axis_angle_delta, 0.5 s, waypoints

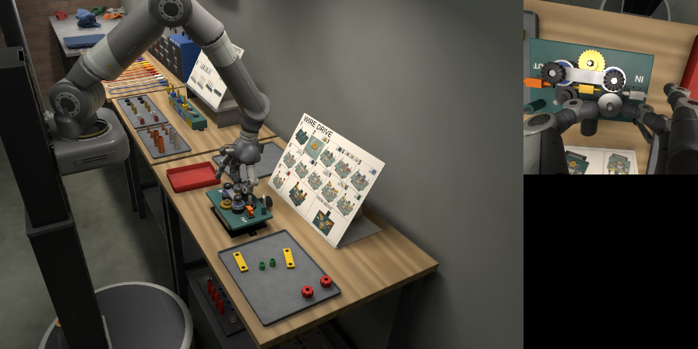R 483 -152 96, -21 0 -98, -8 100 2, 31, tips 0 -29 158, 30 95 176, 0 25 160, -30 95 176. Base. Camera -6 -1231 863, 40 75 -52, 89 -47 1

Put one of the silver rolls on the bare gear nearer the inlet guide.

position: 0.0 0.0 -0.3; rotation: -0.26 -0.96 0.09 0.2; gripper: 1.6; thumb: 0.0 0.1 0.0; index: 0.0 0.0 0.0; middle: 0.0 -0.2 -0.1; ring: 0.0 0.0 0.0
base: 0.0 0.0 0.0
